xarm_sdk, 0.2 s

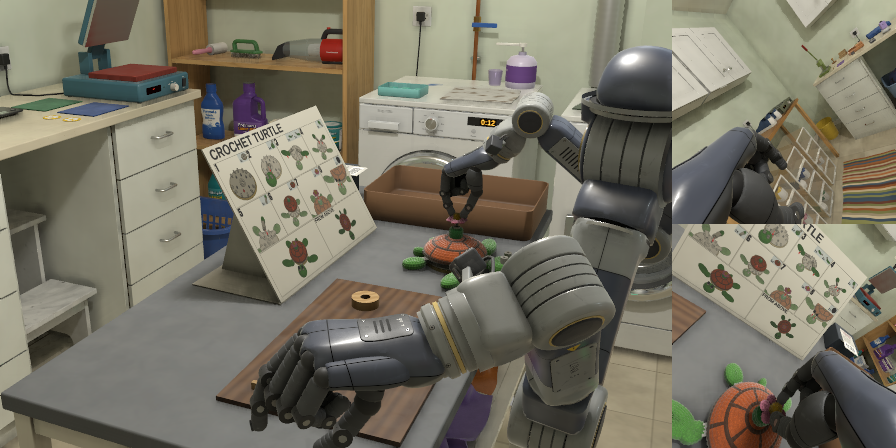R 512 -163 112, 6 0 -100, 99 11 6, 3, tips 15 35 123, 16 60 125, 7 45 63, -10 43 56, -22 42 51. L 179 679 225, 36 34 -87, -64 -59 -50, 27, tips 15 -18 124, 15 -76 125, 7 -44 74, -10 -40 66, -21 -39 60. Base. Camera -176 1064 597, 59 -73 -35, -78 -63 0
right.set_servo_cartesian([512.0, -163.5, 112.3, 176.4, 0.5, 96.1])
right.set_gripper_position(23)
right.move_thumb(15.0, 34.6, 123.4)
right.move_index(15.7, 59.5, 124.5)
right.move_middle(6.8, 44.8, 62.5)
right.move_ring(-9.8, 42.7, 55.9)
right.move_little(-21.7, 41.7, 50.6)
left.set_servo_cartesian([179.2, 679.2, 225.1, -150.3, 0.1, -47.1])
left.set_gripper_position(238)
left.move_thumb(15.0, -17.8, 124.2)
left.move_index(15.0, -75.7, 125.3)
left.move_middle(6.5, -43.8, 74.0)
left.move_ring(-9.9, -39.9, 65.9)
left.move_little(-21.0, -39.4, 59.8)
base.move(0.0, 0.0, 0.0)

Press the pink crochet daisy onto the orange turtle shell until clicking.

right.set_servo_cartesian([512.2, -163.3, 106.9, 176.4, 0.5, 96.1])
right.set_gripper_position(3)
right.move_thumb(16.5, 48.7, 118.7)
right.move_index(17.8, 45.4, 119.4)
right.move_middle(6.8, 44.9, 62.6)
right.move_ring(-10.0, 42.1, 56.1)
right.move_little(-21.1, 40.9, 51.0)
left.set_servo_cartesian([179.2, 679.3, 224.9, -150.3, 0.2, -47.1])
left.set_gripper_position(239)
left.move_thumb(15.2, -18.2, 124.2)
left.move_index(15.4, -75.1, 125.3)
left.move_middle(6.5, -43.9, 74.2)
left.move_ring(-9.9, -39.9, 65.8)
left.move_little(-21.6, -39.5, 59.3)
